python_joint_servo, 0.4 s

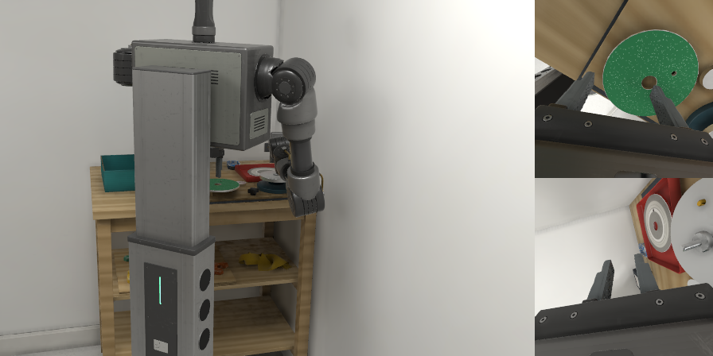R joints 15 5 -37 104 3 -38 -78, 602 7 161, 85 47 -25, -22 -12 -97, 32. L joints 88 23 -116 122 -68 -15 72, 389 172 79, 0 0 -100, 91 -42 0, 83. Torso joints 848. Base. Camera -1404 -827 651, 89 38 -27, 40 -91 4
right.servo_j([0.260, 0.084, -0.640, 1.810, 0.060, -0.667, -1.363])
right.gripper.move(0.032)
left.servo_j([1.539, 0.400, -2.032, 2.135, -1.179, -0.270, 1.253])
left.gripper.move(0.083)
torso.move(0.848)
base.move(0.000, 0.000, 0.000)

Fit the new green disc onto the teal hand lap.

right.servo_j([-0.010, 0.253, -0.637, 1.912, 0.126, -0.260, -1.398])
left.servo_j([1.499, 0.399, -2.045, 2.104, -1.164, -0.305, 1.224])
